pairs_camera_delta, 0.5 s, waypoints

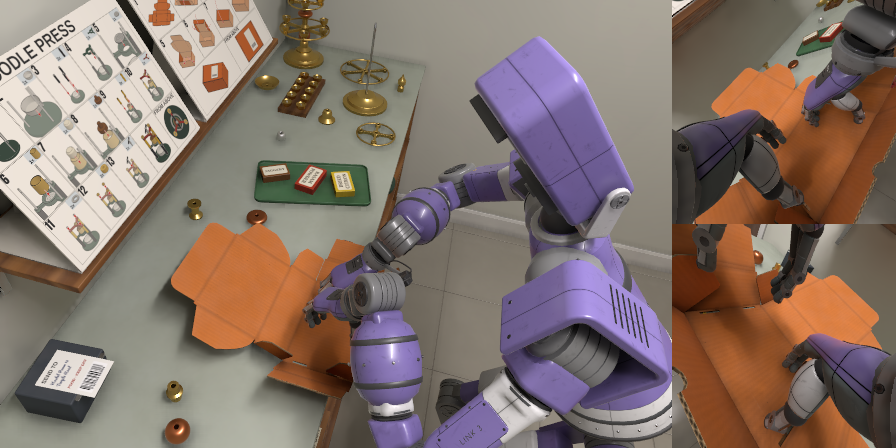R 27 184 1224, -2 71 71, -99 10 -12, 73, tips 15 3 124, 21 91 125, 4 91 125, -12 91 122. L 2 210 1075, -1 76 65, 75 44 -50, 73, tips 15 -3 125, 21 -91 125, 4 -91 125, -12 -92 122. Base. Camera 1000, 8 -71 -69

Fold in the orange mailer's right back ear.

R: position x=-10 y=-46 z=-3 rotation rx=-0.3 ry=+4.6 rz=-0.9 grip=+2 thumb thumb_x=+0 thumb_y=+0 thumb_z=+0 index index_x=+0 index_y=+0 index_z=+0 middle middle_x=+0 middle_y=+3 middle_z=+0 ring ring_x=+0 ring_y=+0 ring_z=+0 | L: position x=-7 y=+63 z=+62 rotation rx=-0.4 ry=-0.4 rz=-0.6 grip=+1 thumb thumb_x=+0 thumb_y=+0 thumb_z=+0 index index_x=+0 index_y=+0 index_z=+0 middle middle_x=+0 middle_y=+0 middle_z=+0 ring ring_x=+0 ring_y=+0 ring_z=+0 | base forward=+0 left=+0 turn_left=+0.0
